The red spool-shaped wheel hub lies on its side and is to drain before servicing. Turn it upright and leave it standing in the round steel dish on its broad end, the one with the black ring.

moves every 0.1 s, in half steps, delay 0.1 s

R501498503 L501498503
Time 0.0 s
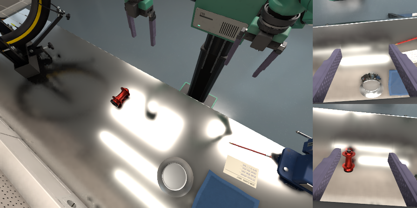C562 R484590371500600500582500442080e476543442 L564589332500600500582500442080e635543336

R495506498
R484518493497500501500
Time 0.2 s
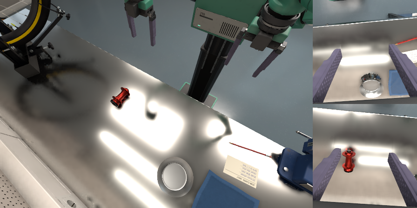C562 R484590371500600500582500442080e476543442 L564589332500600500582500442080e634543336

R469538486494500504500 L502500501
R453556477493500506500
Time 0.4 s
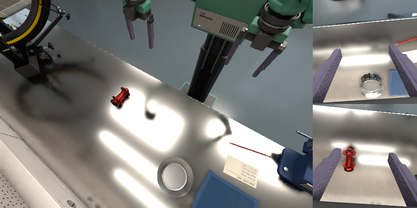C562 R480594369499600498582500442080e475545442 L564589332500600500582500442080e634543336

R442568473493500506500e484534486
R437576470491500505500
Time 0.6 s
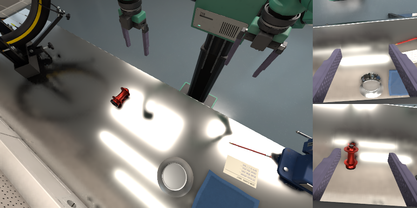C562 R476600367497600497582500442080e475546441 L564589332500600500582500442080e635543336

R437580468490500507500
R440580467487500510500
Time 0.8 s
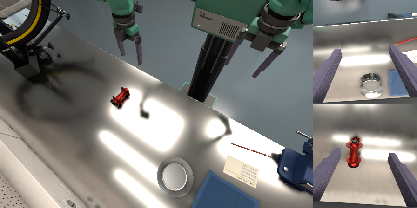C562 R467611362495600493582500442080e472552439 L564589332500600500582500442080e635543336

R443582466487500510500e487542485
R445584467487500510500
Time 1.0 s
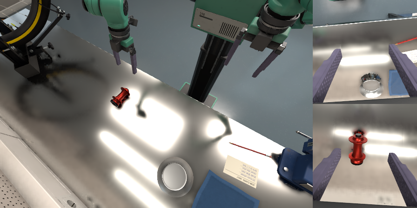C562 R462618359493599489582500442080e472554438 L564589332500600500582500442080e635543336

R450584469484500511500
R458580471484500511500
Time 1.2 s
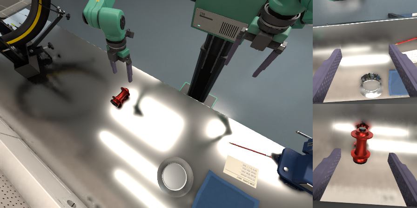C562 R454630355489598484582500442080e470561436 L564589332500600500582500442080e635543336

R470566478487500510500
R485546485490500509500
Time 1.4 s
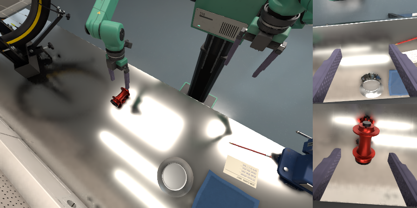C562 R451636353486597480582500442080e469563435 L564589332500600500582500442080e635543336

R495524491493500506500
R499506497
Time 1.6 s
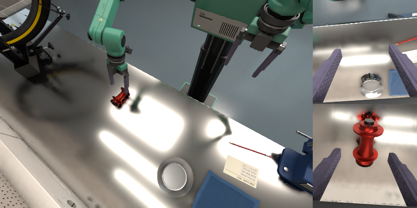C562 R450641351484596477582500442080e469565434 L563589332500600500582500442080e635543336

hold
hold
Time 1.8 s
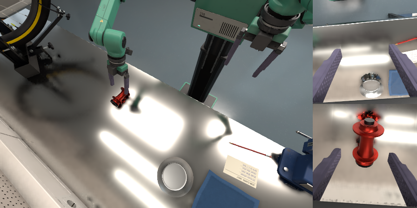C562 R449641351483596477582501443080e469565434 L564589332500600500582500442080e635543336

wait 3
R504496502
hold
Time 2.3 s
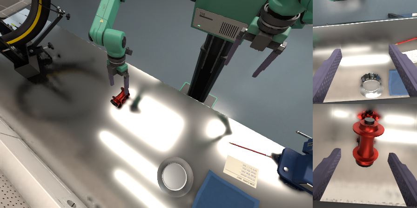C562 R449641351483596477582500443080e469565434 L564589332500600500582500442080e635543336

R503498503
hold
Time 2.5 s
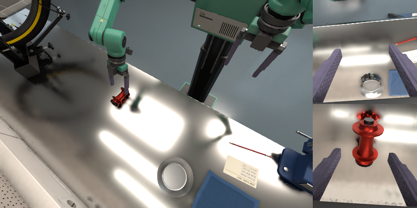C562 R450641351483596477582500443080e469565434 L564589332500600500582500442080e635543336

hold
R500510496498500499500
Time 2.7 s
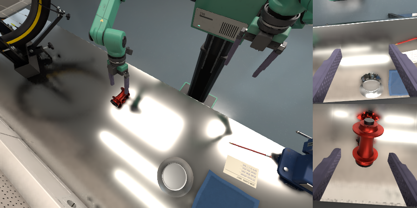C562 R450641351483596477582500443080e469565435 L564589332500600500582500442080e635543336

R496524489
R494542484
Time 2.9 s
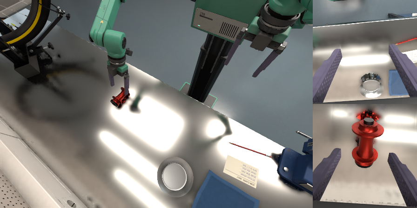C562 R449644350484596476582500442080e469567433 L564589332500600500582500442080e635543336

R491556481
R491552485
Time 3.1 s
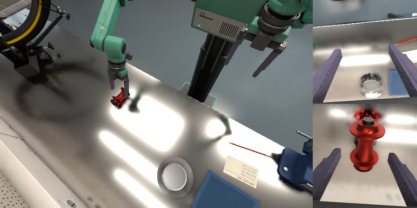C562 R448650347484596476582500442080e469569429 L564589332500600500582500442080e635543336

R493540490
R496524494
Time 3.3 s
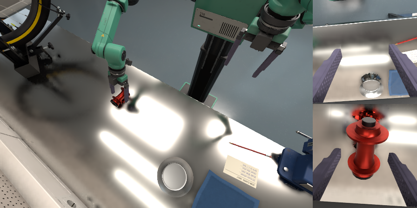C562 R447654346484596476582500443080e470571428 L564589332500600500582500442080e635543336

R499512497
R502506501
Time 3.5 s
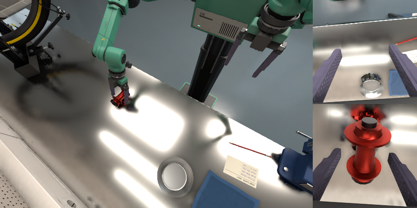C562 R447657345484596476582500442080e470573426 L564589332500600500582500442080e635543336

hold
hold
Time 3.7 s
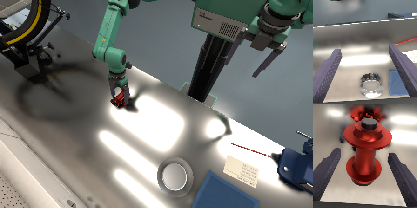C562 R447657345484596476582500442080e470573426 L564589332500600500582500442080e635543336

R501498503500500500460
R501496503500500500460
R502496501499500502460
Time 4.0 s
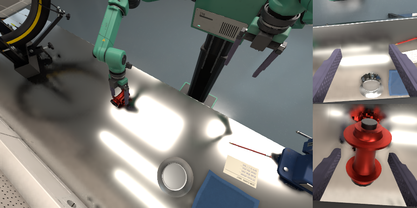C562 R447657345484596476582500443076e470573426 L564589332500600500582500442080e635543336

R502498501499500502460
R501498503500500500460
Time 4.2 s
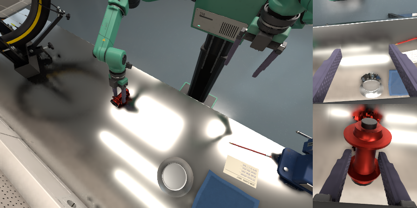C562 R447657345483595476582500443040e470573426 L564589332500600500582500442080e635543336

R501498503500500500460
hold
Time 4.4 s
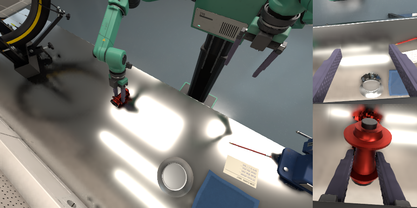C562 R447657345483596476582500443033e470573426 L564589332500600500582500442080e635543336

hold
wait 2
R502490501501504494500 L494500499497502503500
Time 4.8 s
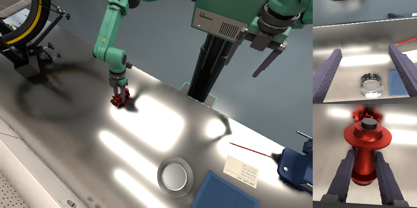C562 R447657345483596476582500443033e470573426 L564589332500600500582500442080e635543336

R504478502499510487500 L483504495496502505500
R506470501500516480500 L472508490494504508500
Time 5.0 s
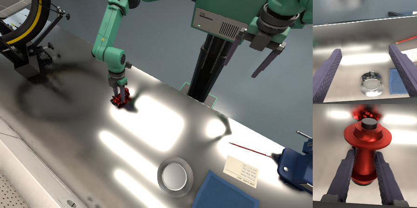C562 R447655345487596476580496440033e470573426 L562589331498600499581500442080e634543336

R509466500500520476500 L464510487491506511500
R512466497499522471500 L461510485488508512500
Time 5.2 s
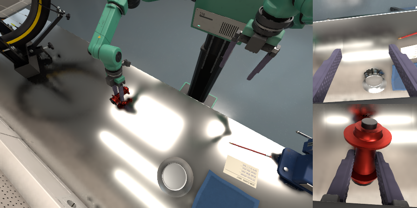C562 R447653345492597477576491435033e470573426 L559590330496600496580501440080e633543336

R513468495499524471500 L459510484488508512500
R518468493501524472500 L459510484487508514500
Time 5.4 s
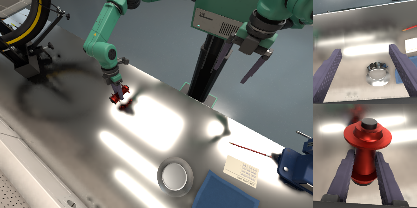C562 R448649345501597477568482429033e470573426 L554592328491599492578502438080e631542335

R521468492501522472500 L461510485489508515500
R522470490499522471500 L463510486489508515500e490498498
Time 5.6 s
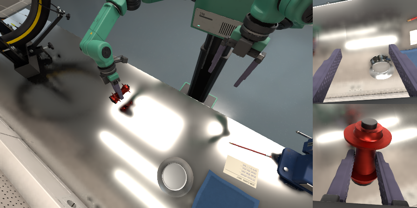C562 R450646344510597477559476423033e471574424 L549593326486598488576503435080e630542335

R523472488499524471500 L463508486487508514500
R525472489501524472500 L464508487487508514500
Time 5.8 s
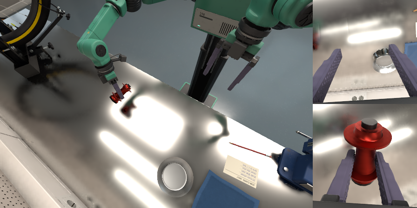C562 R453643342519595476549470418033e471575422 L545594324480597485574504433080e629542334

R528472486501522472500 L466508487489508515500
R531472483500522470500 L466508487489508515500
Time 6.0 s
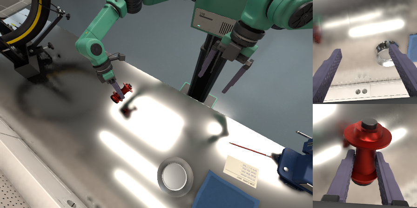C562 R455640341527593475538466414033e472575421 L540595323475595481572505430080e628542334

R533474484500524470500 L468508488487506514500
R534474482501524472500 L470508489488506512500
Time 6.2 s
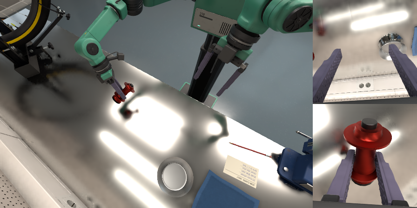C562 R458637338535589472526462411033e472577419 L536597321469593478569506428080e627543333

R537476481501522472500 L472506490488508512500
R537476479499522471500 L472506490487508514500
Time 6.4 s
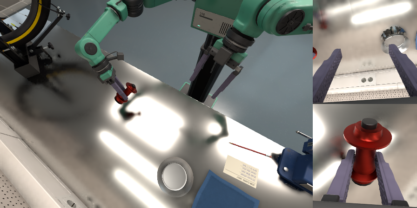C562 R462635336542585469513461409033e473577418 L533598320465590474567505426080e626543333

R540476478499524471500 L472506490489508515500
R543476477499524471500e499506502 L474506489489508515500
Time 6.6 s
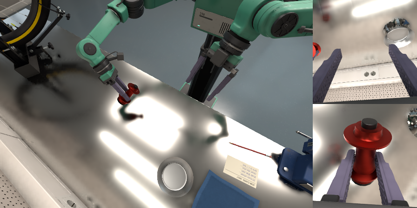C562 R467632333550579464498460408033e473579418 L528599318458586471564506423080e626545332

R543478477499524471500e497504503 L476504490487508514500
R544480475499524471500 L479504493488508512500
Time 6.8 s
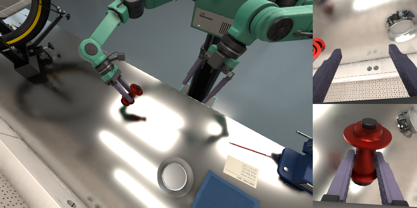C562 R470630330554575461488461409033e473579418 L526599317454583469562505422080e626545332

R544480474499522471500 L479506493490508513500
R544482474499522471500 L479504493489508515500
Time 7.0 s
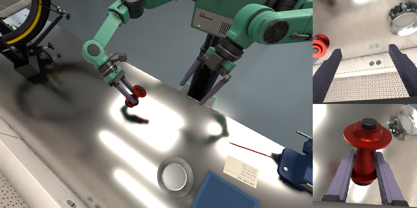C562 R476628327559567455473464411033e472581420 L523600316448579467558505419080e626546331

R545482472499524471500 L482504492487508514500e498502499
R548484471500524470500 L484504493488508512500
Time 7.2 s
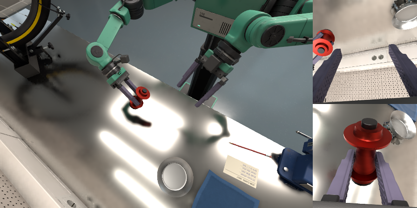C562 R480627324561562451464467413033e472581420 L521601315444575466556505418080e626547331

R548484471500522470500 L483502495488508512500
R550486470499522471500 L485504495487506514500
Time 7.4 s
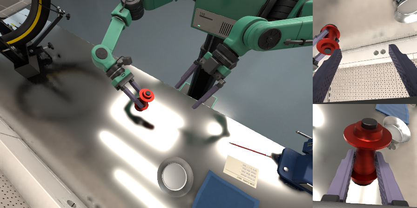C562 R485625321563555446453472416033e472583422 L519601314439571464554503416080e626547331

R551486468501524472500 L486504496489506515500
R551486468499524471500 L489502495490508513500
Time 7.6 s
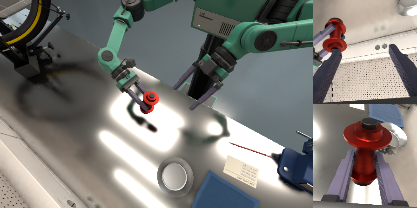C562 R490624317564548440443478421033e472585422 L517602313435566463551502414080e626547331

R551490468499524471500 L491500496489508510500
R552492466499524471500 L492500499492504509500
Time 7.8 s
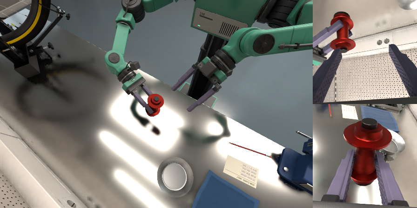C562 R496623313563541435434485427033e472587423 L515602312431561462549501413080e627548330

R549492467499522473500 L496500500495502507500
R545494472501516478500e508516491
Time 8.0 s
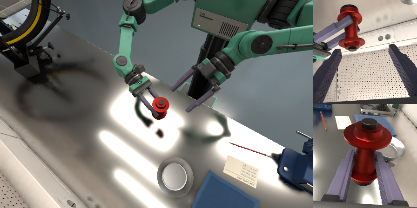C562 R502622309561535429426493433033e473590424 L514603312428558462547500412080e627549330

R538496477500512485500
R523496488
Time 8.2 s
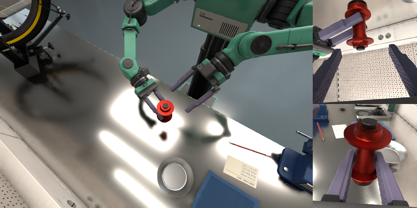C562 R506622306560531426422499437033e473592423 L514603312428558461547500412080e627549330

hold
hold
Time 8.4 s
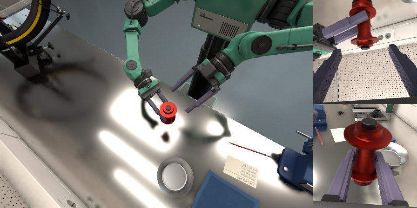C562 R508621304559529425421500439033e474593422 L514603312428558461547500412080e627549330

hold
hold
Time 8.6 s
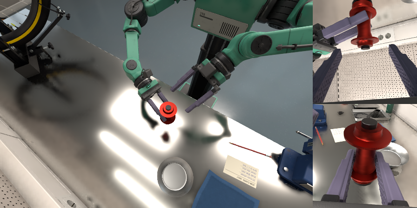C562 R508621304559529425421500439033e474593422 L514603312428558461547500412080e627549330

R501498503
hold
L503498503
hold
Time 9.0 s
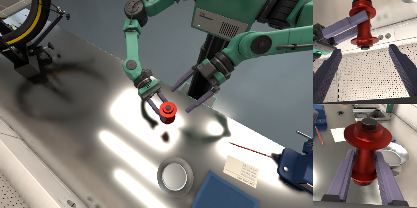C562 R508622304559529425421500439033e474593422 L514603312428558461547500412080e627549330

hold
L492504499
L480514491499502502500
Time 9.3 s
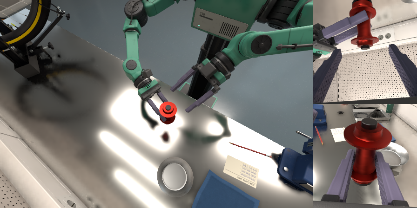C562 R508622304559529425421500439033e474593422 L514603312428558461547500412080e626549330

L466524483
L459532480
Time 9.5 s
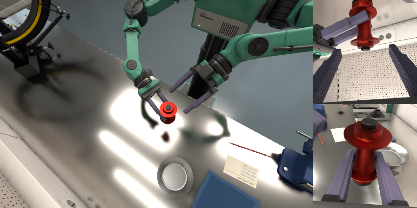C562 R508622305559529425421500439033e474593422 L512604311427557462547500412080e625550329

L462528483
L473520488
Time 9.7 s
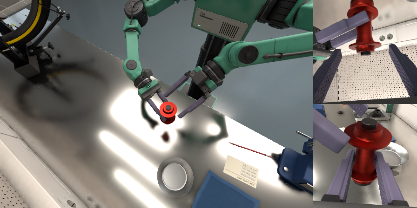C562 R508622304559529425421500439033e474593422 L507608308427557462546500411080e619551328

L484512493
L493506497
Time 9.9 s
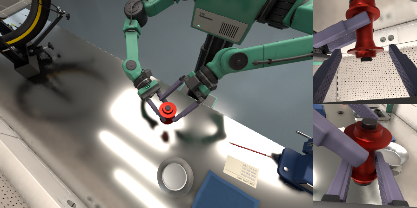C562 R507622304559529425421500439033e474593422 L504610307427557462546500411080e616551327

L498502499
hold
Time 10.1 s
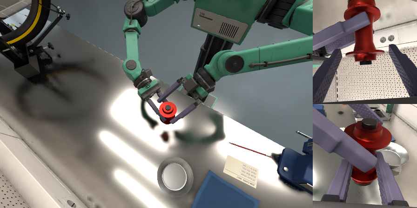C562 R508622304559529425421500438033e474593422 L502611306427557462546500411080e614552327

hold
L501498503500500500460
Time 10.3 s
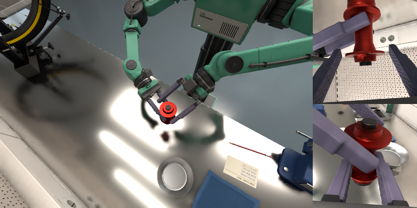C562 R508622304559529425421500439033e474593422 L502612306427557462546500411080e614552327

L503498503500500500460
L503498503500500500460
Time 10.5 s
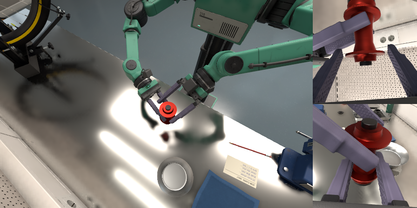C562 R508622304559529425421500438033e474593422 L502612306427557462546500411062e614552327

L503498503500500500490
L501498503500500500490
L501498503500500500490
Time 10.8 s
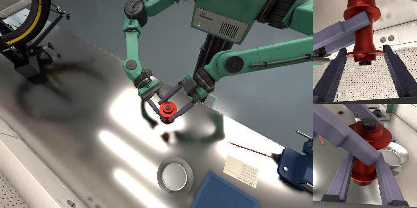C562 R508622305559529425421500438033e474593422 L502612306427557462546500411060e614552327

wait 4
R502498501500500500527
hold
R501498503
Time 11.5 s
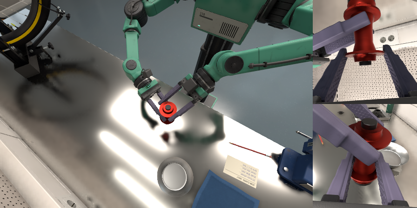C562 R508622304559529425421500438033e474593422 L502612306427557462546500411060e614552327

hold
hold
